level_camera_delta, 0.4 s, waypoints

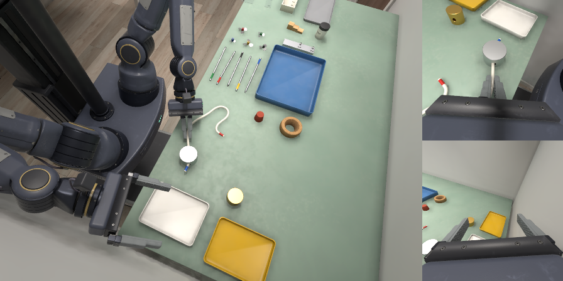R -83 508 74, 93 34 -13, -5 -24 -97, 110. L -51 734 371, 6 73 -68, -100 0 -8, 6. Camera 764, 4 90 43, 100 -4 0

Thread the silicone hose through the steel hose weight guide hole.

R500500500500500500500 L503500473500500500494
